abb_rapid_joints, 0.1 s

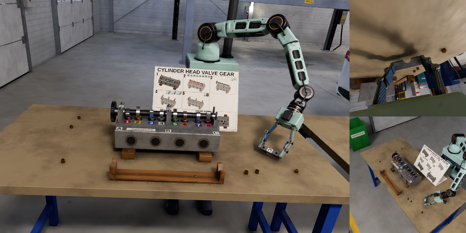R joints -54 74 -26 76 -28 40 118, 606 208 835, 44 -52 -73, 76 65 0, 79. Torso joints 447. Base. Camera 1587 -289 1387, -92 8 -39, 5 100 7
MoveAbsJ [-54.1,73.7,-26.0,75.8,-28.0,40.2,117.8], vmax, fine, tool0;
g_MoveTo 79.1;
Set_torso [446.6];
Set_base [0.0,0.0,0.0];

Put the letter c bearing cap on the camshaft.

MoveAbsJ [-57.3,80.2,-28.8,68.6,-28.5,49.0,123.8], vmax, fine, tool0;
g_MoveTo 55.5;
Set_base [0.0,-0.2,0.0];
